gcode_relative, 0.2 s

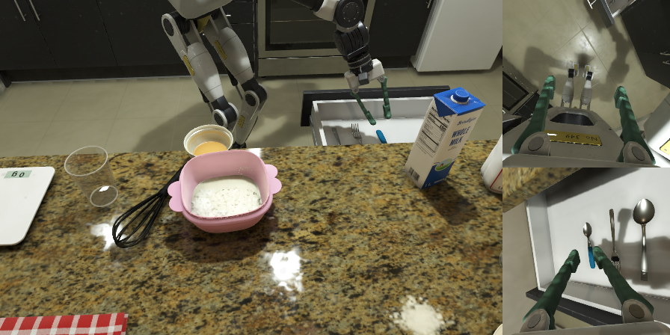R 808 -102 869, 53 5 -84, -59 -69 -42, 28. L 354 -23 1292, 0 -1 -100, 0 -100 1, 124. Camera 1131 -973 1564, -48 49 -73, 73 69 -2

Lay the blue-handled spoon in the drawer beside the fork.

T1 G91 G1 X-19.8 Y-16.8 Z33.3
